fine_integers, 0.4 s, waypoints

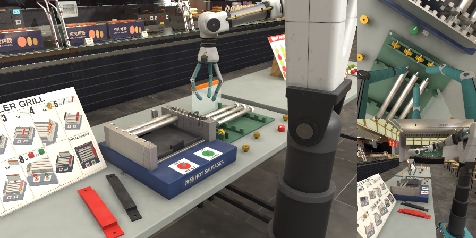R 507 -392 937, 0 0 -100, 99 -14 0, 44, tips 0 -29 200, 25 14 199, -25 14 200. Base. Camera -140 641 1326, 57 -73 -37, -80 -61 -2
50736,-39247,93713,-23734,-20557,12,4447,0,-2877,19950,2480,1421,19926,-2473,1426,19980,0,0,0

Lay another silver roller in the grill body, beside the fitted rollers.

47612,-53974,87158,-23765,-20575,48,4336,0,-2867,19948,2487,1402,19927,-2497,1375,19976,-1,-9,0
